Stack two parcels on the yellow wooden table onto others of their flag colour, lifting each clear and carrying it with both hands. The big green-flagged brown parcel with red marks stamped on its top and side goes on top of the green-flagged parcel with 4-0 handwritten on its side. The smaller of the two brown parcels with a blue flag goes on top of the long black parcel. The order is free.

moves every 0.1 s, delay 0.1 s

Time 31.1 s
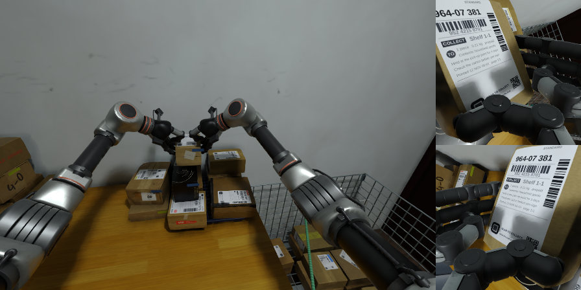C527 R470579413421556526560562550037t500525598i523579644m500579644r477579644e556578334 L467578412569555546571438468038t500476598i523421644m500421645r477421644e409578310

R490512502 L497512504
R495510500 L501510501
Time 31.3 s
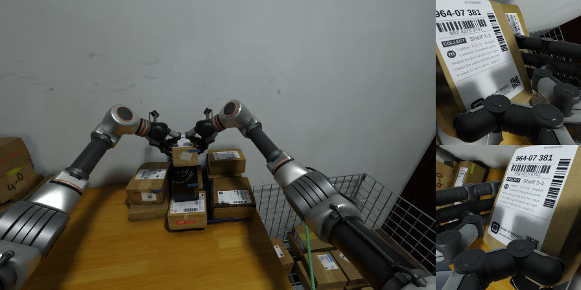C527 R468581414421556525560561551037t500525598i523579644m500579645r477579644e554579334 L464581413568555548572438469038t500476598i523421644m500421645r477421644e408580310

R496508499 L503507500500501499500
R497505498 L503505500
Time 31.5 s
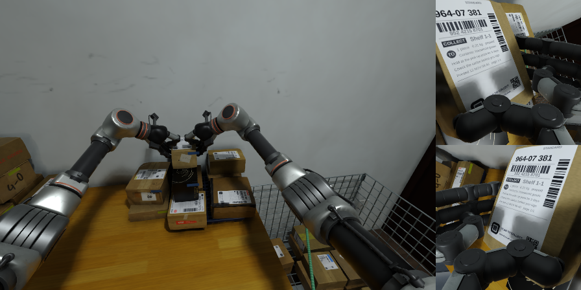C527 R467583414421556525560561552037t500525598i523579644m500579645r477579644e554580333 L464583414568555548572438469038t500476598i523421644m500421645r477421644e408581309

R497503498 L503503500
R499502499499499502500 L501502499
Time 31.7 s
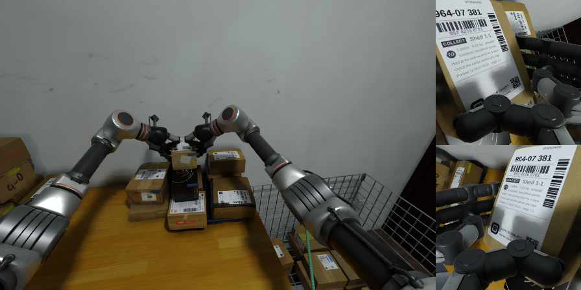C527 R467584414421556526560561552037t500525598i523579644m500579645r477579644e555580333 L464584414568555548572438469037t500476598i523421644m500421645r477421644e408581310

R502502500 L498502499
R506502501 L494501499
